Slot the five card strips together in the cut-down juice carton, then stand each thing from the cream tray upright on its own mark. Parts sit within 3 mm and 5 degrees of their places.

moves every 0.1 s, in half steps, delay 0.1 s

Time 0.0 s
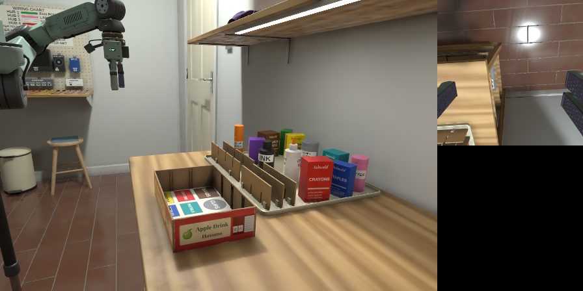C515 R416516487500600500474500597120e332479509

hold
B505500500
B518499500
B534497500
B542497500
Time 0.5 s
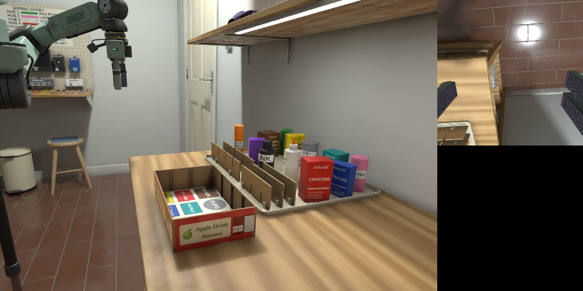C515 R420516488500600500474500597120e335479510

B540497500
B527498500
hold
hold
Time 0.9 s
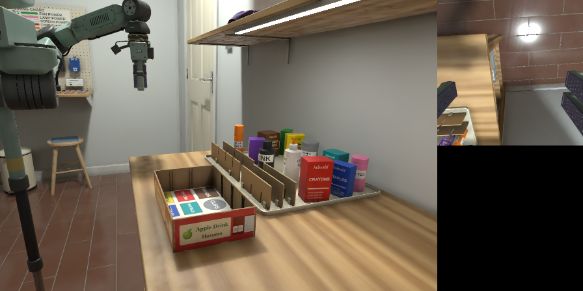C515 R436516491500600500474500597120e351479513

hold
hold
hold
hold
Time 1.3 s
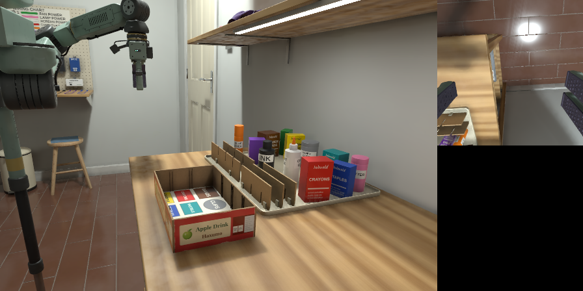C515 R435516490500600500474500597120e350479512

hold
R514504485500492500494
R530508471500482500483
R544512456500474500500e553488512
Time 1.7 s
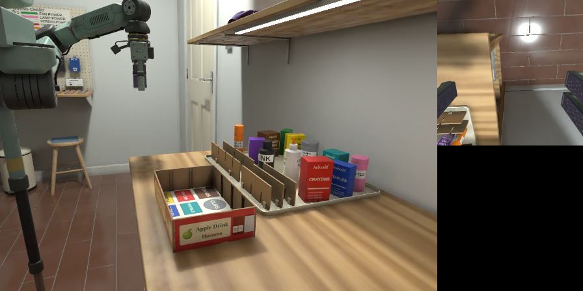C515 R438517488500600500468500595116e354477513

R548514449500470500483e567494515
R541512456500476500500e561502515
R530508465500482500489e550510514
R533508462499480499500e549500507
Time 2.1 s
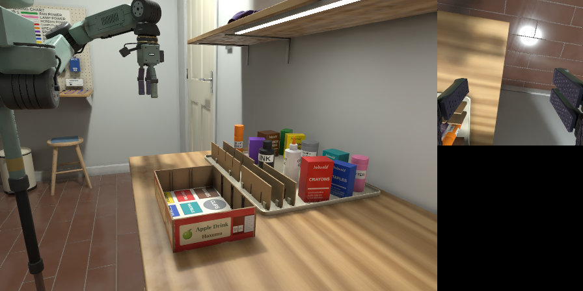C515 R446519479499600501453499588098e364476515

R541510456499476499490e556492503
R536510460500478500500e551490500
R530508468500482500491e541492498
R535508464499482499500e555504502
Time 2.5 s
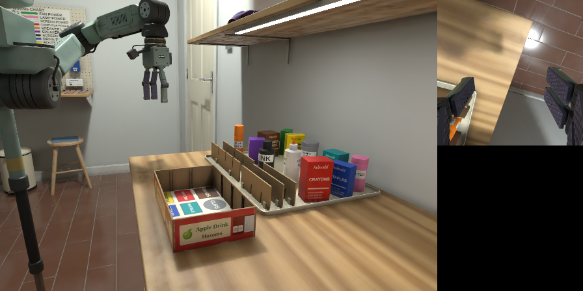C515 R454521470499600500438499578083e378474516

R542510454499478499490e568506501
R539510457500480500500e567510500
R532508467501484499491e557516501
R538508461500482497500e560506492
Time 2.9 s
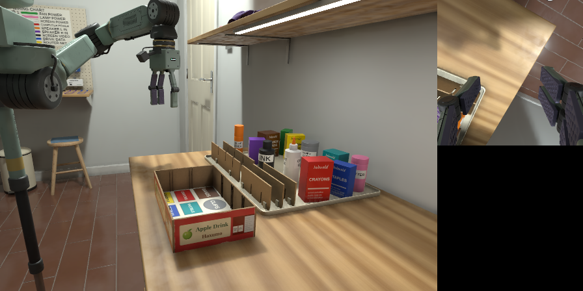C515 R463523461500600500427499569070e392476516

R545510452499478499492e567500486
R541510456500480500500e560498484
R533506465500486500492e548498484
R536506460499484499500e560512484
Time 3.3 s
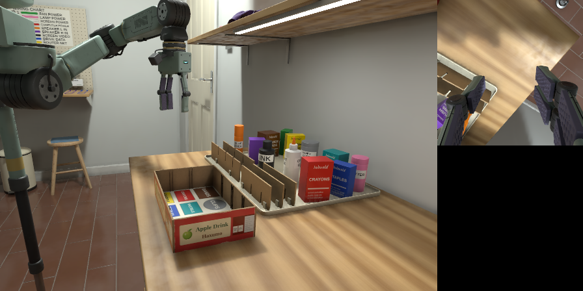C515 R470525453499600500419499559061e403476513

R546508449499480499491e572514479
R544510450500482500500
R537508457500484500494
R535506458500484497500e548500473
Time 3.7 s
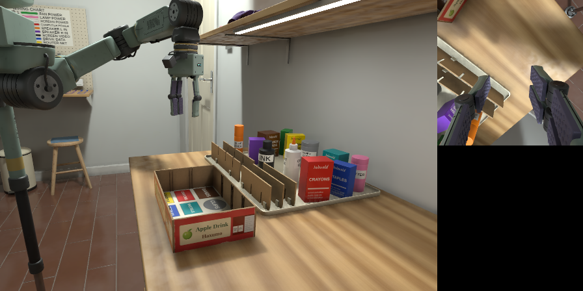C515 R479527443499600500412499548049e416477509

R538506453500484497492e560520474
R544508445500482500500e566520466
R543510440500482500494e559500455
R534508448499486499500
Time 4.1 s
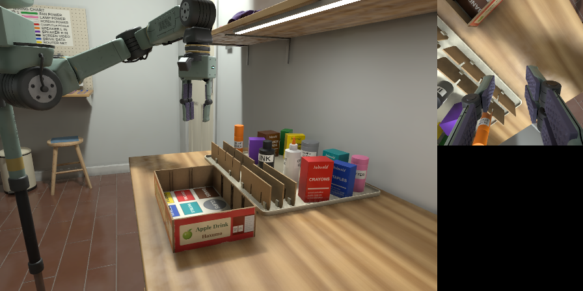C515 R489529431499600500406499534036e432479499

R528504459499488499493
R534506448499486499500
R541508429501482499490
R545510415501478499500e569520433
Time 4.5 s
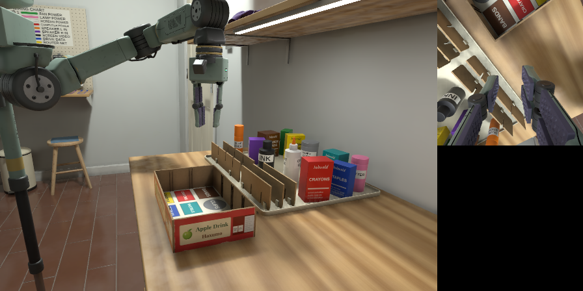C515 R497530419499600500403499523025e442477489

R545510415499478499493e568530432
R535510431499484499500
R524506452500488497500
R512500474
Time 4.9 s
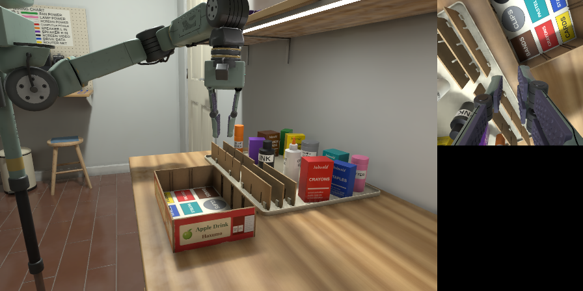C515 R505532403500600500401500510018e453481477

hold
hold
hold
R500504518500494500500
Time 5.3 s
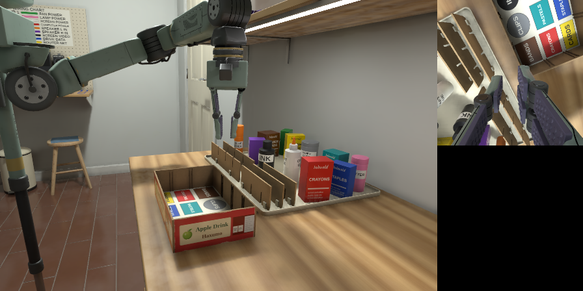C515 R505532403500600500400500510018e453481476

R500512540499488501500
R502524565499480501500
R502534581500474500500
R502538589500472500500
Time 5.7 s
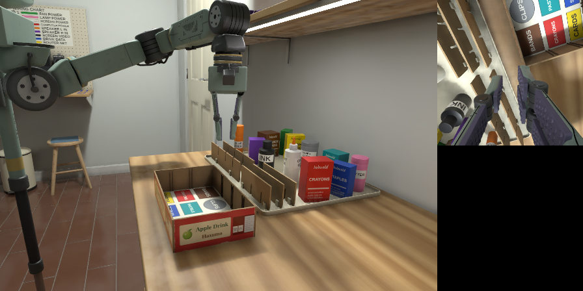C515 R505537415500600500400500496018e448483485

R501540595500472500500
R502540592500472500500
R502540592501470501500
R503532575500476500500
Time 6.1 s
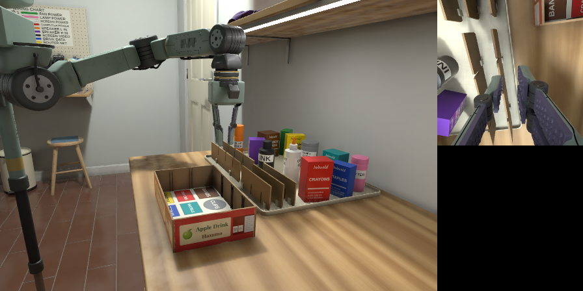C515 R506545435500600500403500474018e439487497

R501522552500484500500
R500512527
R501502507
hold
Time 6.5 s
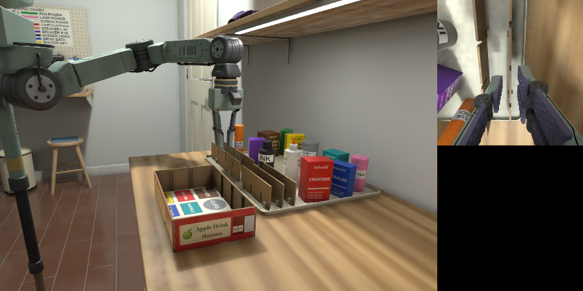C515 R506548442500600500405500467018e436488500

hold
R500516500500498500500
R500532500
R500542500
R499540499
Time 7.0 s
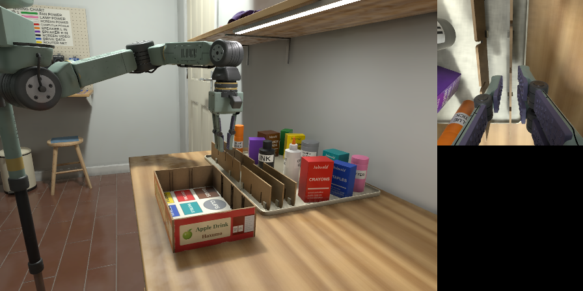C515 R506553442500600500406500466018e437491501

R499532499
R500524500501500499481
R500512500
R500504500
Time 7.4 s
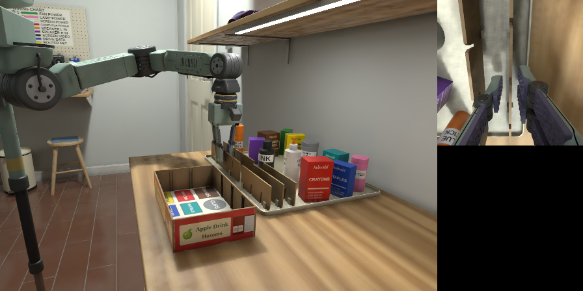C515 R506559442500600500406500466018e437493501

R500502500
hold
hold
R500476500
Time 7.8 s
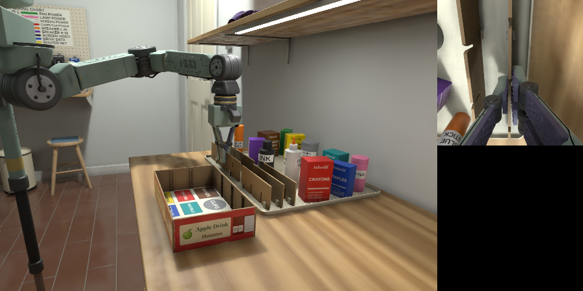C515 R506559442500600500406500467002e437493501

R500448497
R499428490
R496422474
R488438444
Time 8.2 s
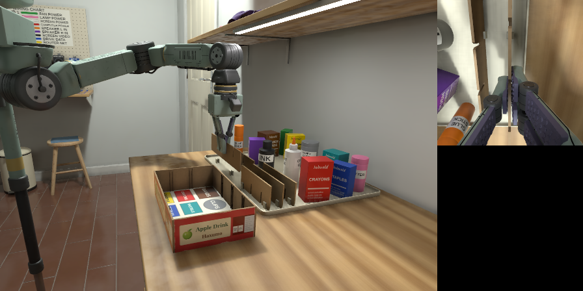C515 R505548441501600500406501466002e437486499

R484464415
R481482397
R480490393
R480494393499502501500
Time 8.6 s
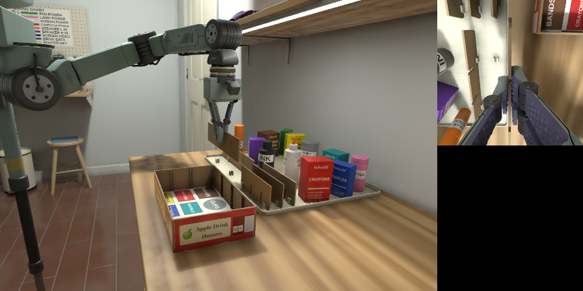C515 R502541425500600501406500466002e442482492

R478494391
R477494390e551516436
R478496394e549522435
R481504400e541510432
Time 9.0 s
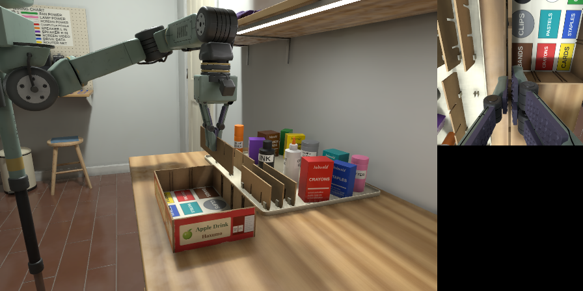C515 R497539398500600500406500467002e455483475

R483510405e533502431
R486522430e524508449
R492530461
R498522486499502499500
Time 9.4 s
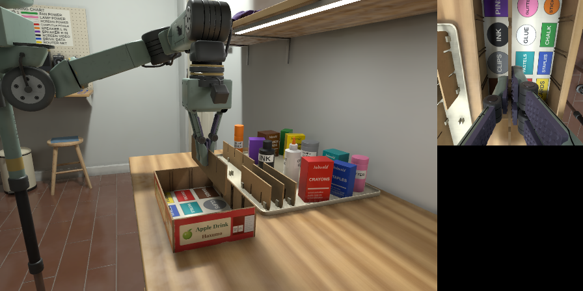C515 R494542381500600501406500467002e460485464

R499508496
R500500500500500500500
hold
R499502501
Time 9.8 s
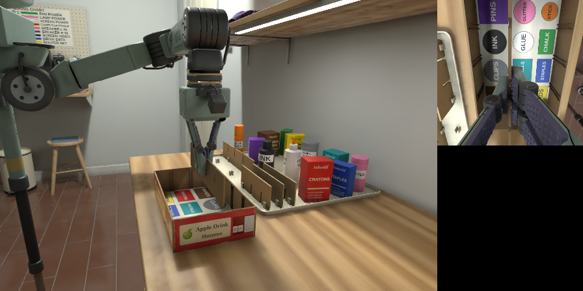C515 R494544380500600500405500468002e461485464

R497506500
R497512500
R500516500
R500520500
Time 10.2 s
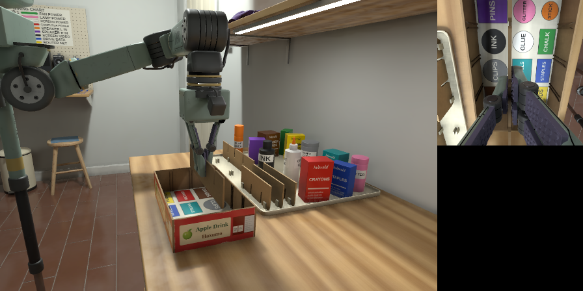C515 R493546380500600500405500468002e461486464

R500524500
R500528500
R500530500
R500530500
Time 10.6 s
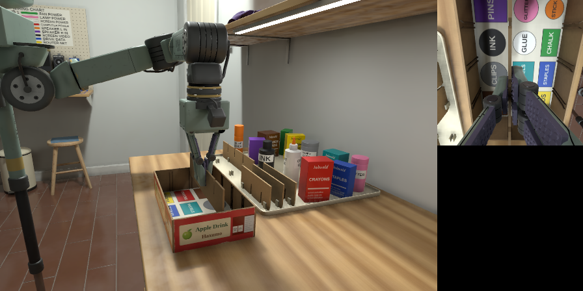C515 R493552380500600500405500468002e462489464

R499530499
R500530500
R500524500
R500516500
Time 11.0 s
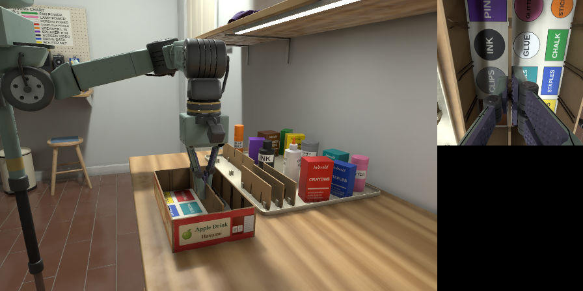C515 R493557380500600500405500468002e462491464

R500508500
hold
hold
R500502500500500500510
R500502500500500500507
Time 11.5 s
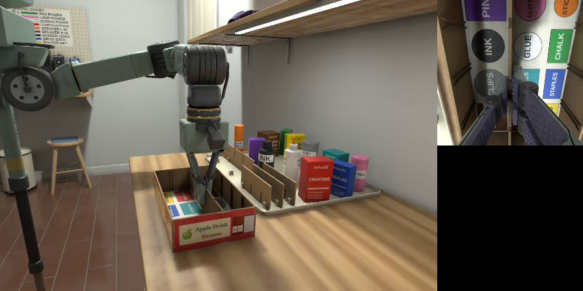C515 R493559380500600500405500468002e462492464

hold
hold
R500486500
R501464501500498500500
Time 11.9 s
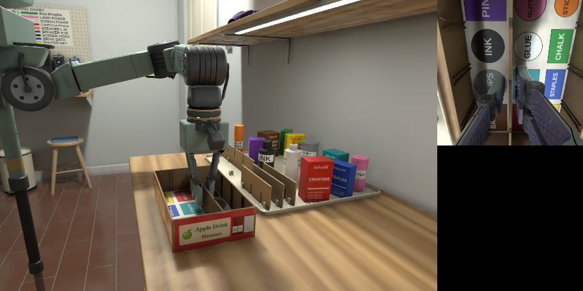C515 R493560380500600500405500468013e462492464

R504444507500488500500
R506430519500474500500
R510434529501460501500
R512452538501450501500
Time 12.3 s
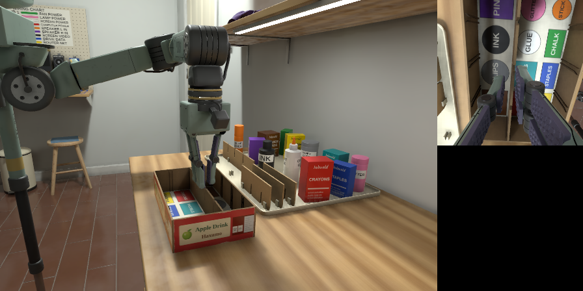C515 R494547382500600500411500455013e459484466

R513474539500448500500
R513484539500448500500e486490523
R512490538500448500500e490504525
R513494539500446500500
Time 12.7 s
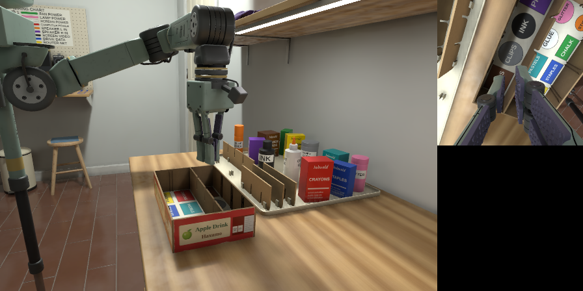C515 R497541391500600500435500424013e456482472

R513498539500446500500e489504523
R513500539500446500500e493518525
R512504538500448500503e491512524
R513504536500448500500e489500521
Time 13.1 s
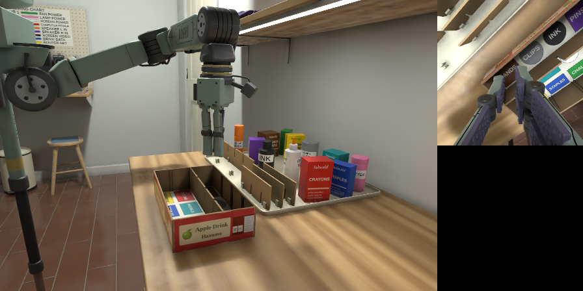C515 R499541398500600500466500406013e454483477

R513506539501446501500
R513506539500448500500
R513506539501448499500
R512506540501446499500
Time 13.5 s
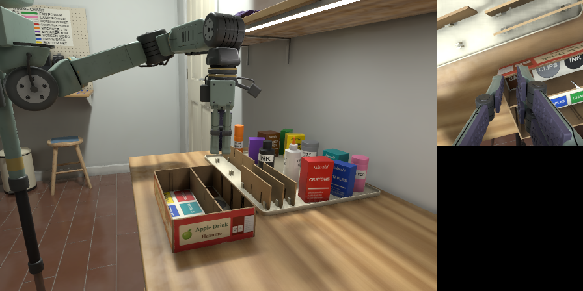C515 R502542407500600500505500400016e451483481

R513506539500446500500e489508521
R513508539500446500500e493522522
R513508539500448500500e493518519
R513506539500448500500
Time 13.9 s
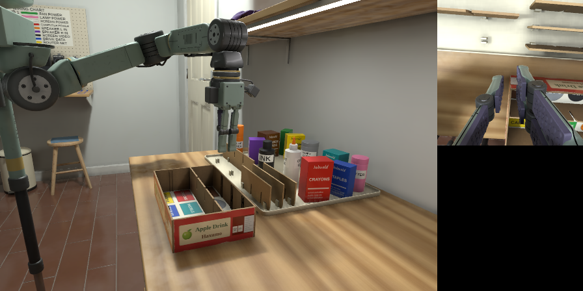C515 R505543416500600500548500412016e448485487

R513506539500446500500
R513508539501446501500
R513506539501446501500
R513506539500446500500
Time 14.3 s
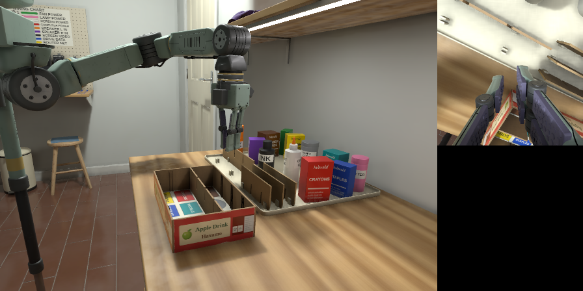C515 R508545425499600500579501439016e445483490

R512506538501448499500
R512508540501448499500
R513506539500446500503
R513506539500448500500
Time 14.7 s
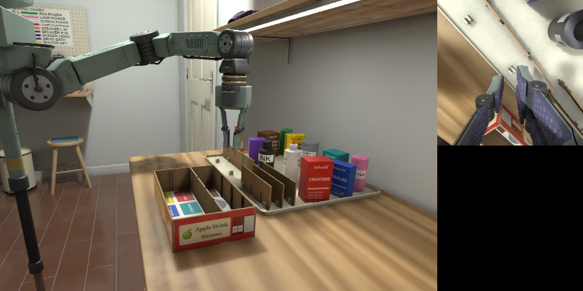C515 R511546432500600500595500470016e442482491

R513506539500448500500
R512506538500446500500
R512506535500448500500
R512506535500454500500
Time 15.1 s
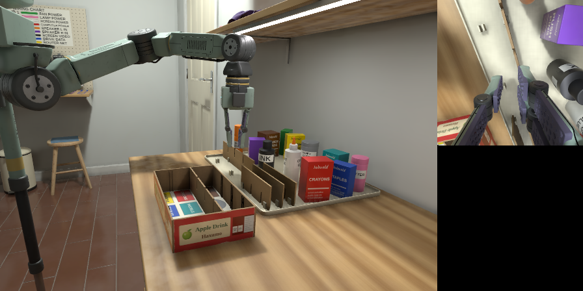C515 R514548442500600500599501515019e440480493

R508504525500468500500
R503502513
R501500501501496499500
hold
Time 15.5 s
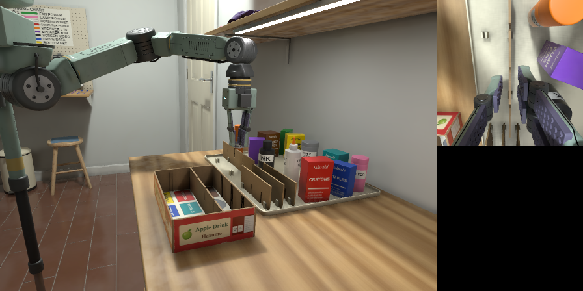C515 R515548446500600500594501533019e439480494

hold
R500500500
R499510499
R499528499
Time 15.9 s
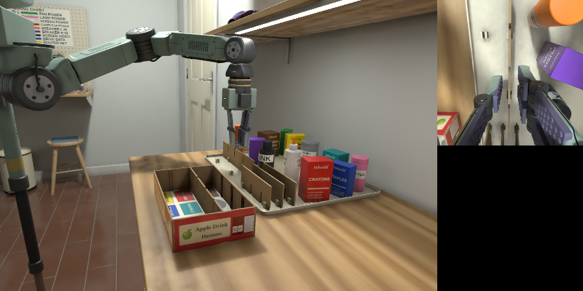C515 R515548446500600500594500534019e439480494

R500544497
R499552499
R499548499
R500536500e505524506
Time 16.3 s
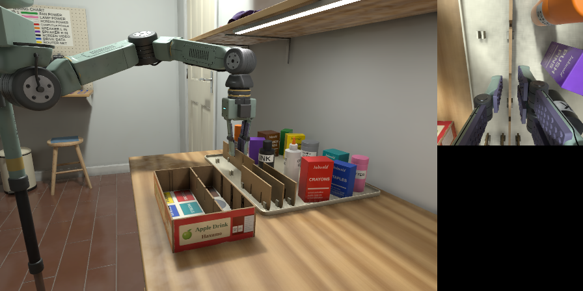C515 R515558445500600500594500534019e441484495

R500526500500500500481
hold
R500504500
hold
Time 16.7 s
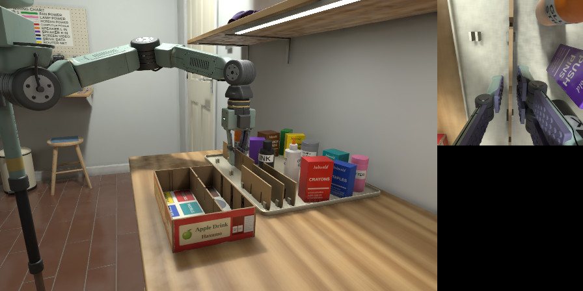C515 R515562445500600500594500534014e441487495

hold
hold
hold
hold
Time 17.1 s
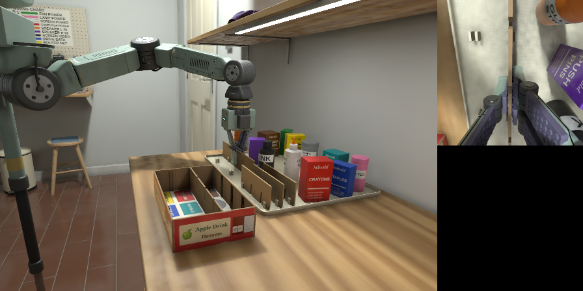C515 R515563445500600500594500534002e441487495

R500474500
R499448499500504500500
R494430487500518500500
R489428475500532500500
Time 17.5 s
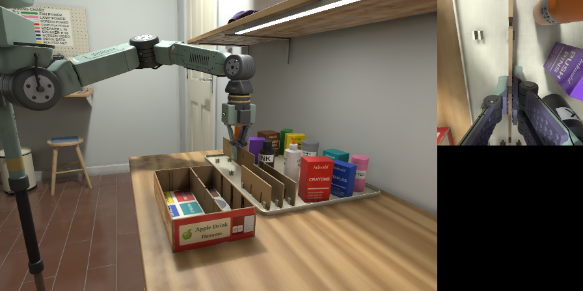C515 R515555445500600500595500531002e440483495

R484446466500544500500e503502497
R480468459499552501500e511524501
R480486456500556503500e513520497
R481492458501554501500e513508491
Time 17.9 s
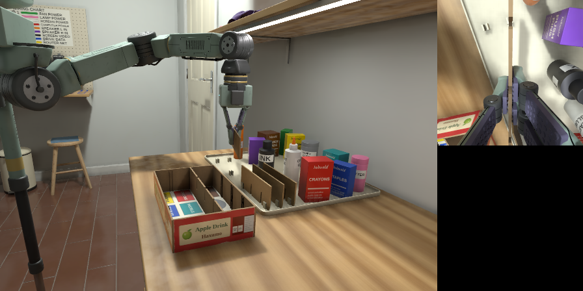C515 R511545437500600500600500497002e441484494

R480494456500556500500
R480496456500556500500
R480496459500554500500
R478496458499556501500
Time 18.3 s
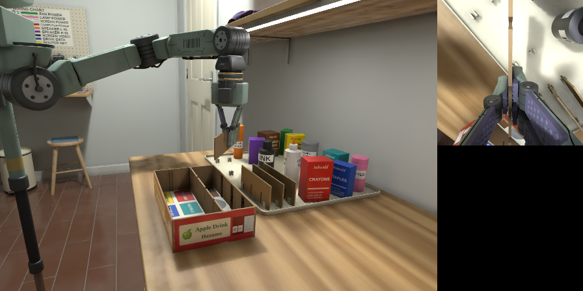C515 R507544428500600501590500457002e444485492

R480496456499556501500
R481496458500554500500
R481494458500554500500
R478494458500554500500
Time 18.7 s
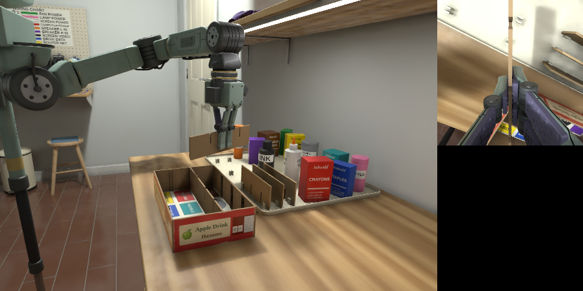C515 R503543419500600500565500424002e447486489

R478496458499556501500
R481496458499554501500
R481496458500556500500
R478498458499556499500
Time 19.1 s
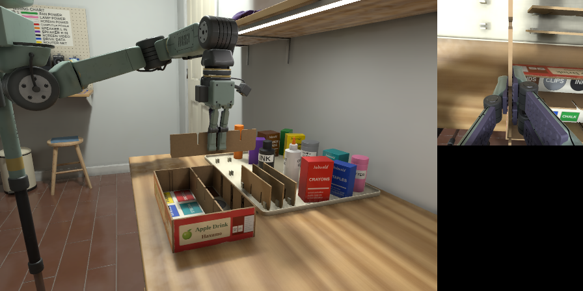C515 R499542411500600500534500406002e449487486

R478498458499554499500e512498481
R481498458500554500500
R481496458500556500500
R480498459499554501500
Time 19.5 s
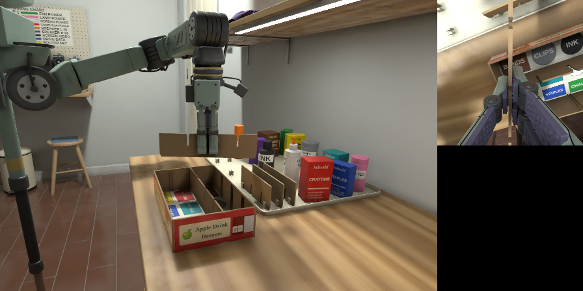C515 R494541400500600500487500401002e454488480

R480500459499554501500
R480500456500554500500
R480500456500554500500
R480502459500554500500
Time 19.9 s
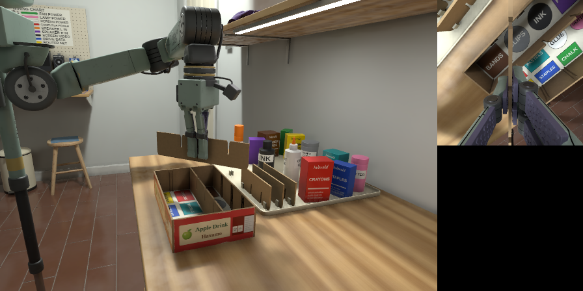C515 R490541392500600500452500412002e457489476

R480504459500556500500
R480506459499556499500
R480508459499554499500
R480514459500552500500
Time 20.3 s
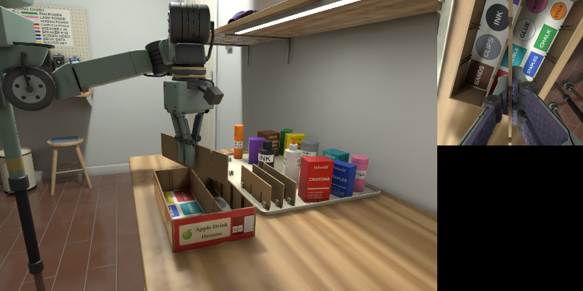C515 R485542382500600500418500443002e461492468

R485524468500540500500
R493528480499526501500
R496520490499514501500
hold
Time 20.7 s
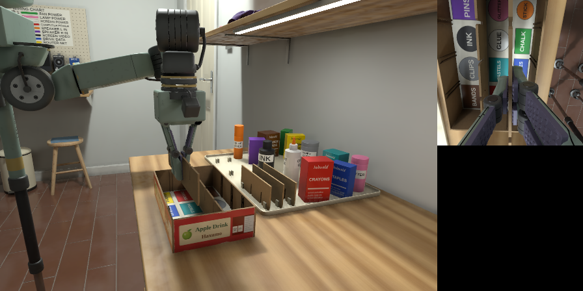C515 R482546376500600500406500466002e463495464

hold
hold
R499506501
R497512500
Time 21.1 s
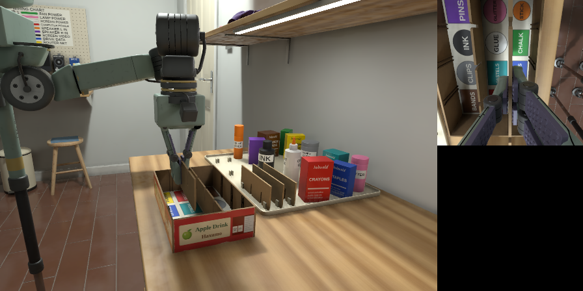C515 R482548376500600500405500468002e463496464

R500518500
R500520500
R500524500
R500528500
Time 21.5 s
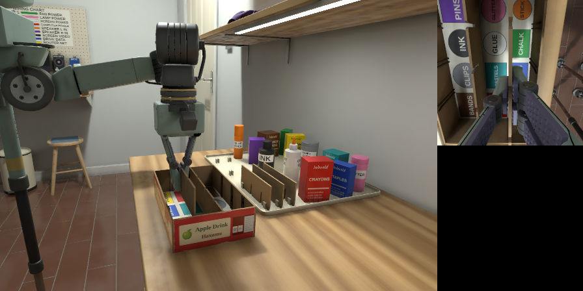C515 R482551376500600499405500468002e464497464

R500532500
R500530500501502499500
R500530500
R500530500500500500500e503522500
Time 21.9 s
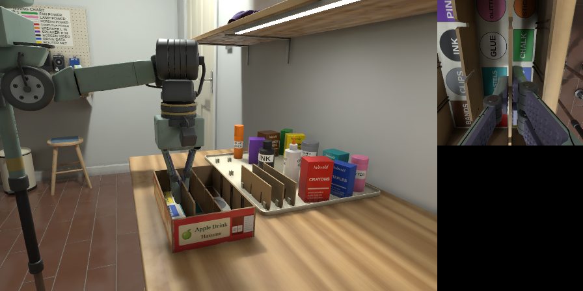C515 R482559376500600500405500468002e464500464

R500524500
R500518500
R500508500
hold
